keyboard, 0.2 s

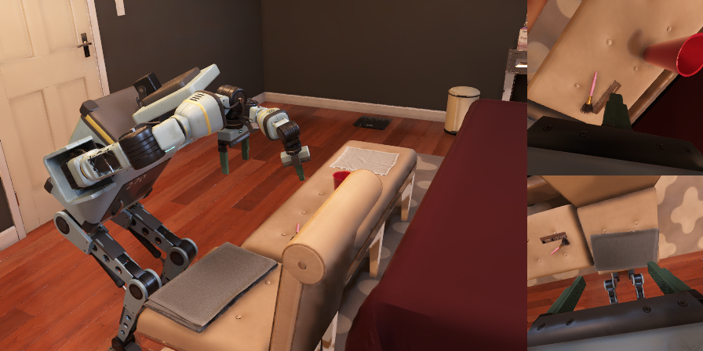R -109 615 1430, 0 100 0, -47 0 -88, 110. L 123 858 1824, 25 97 5, 97 -25 -2, 0. Camera 1546, -2 42 91, 100 4 0

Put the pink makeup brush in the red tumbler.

R> s1 L> a1 f3 s4 i2 j1 z9
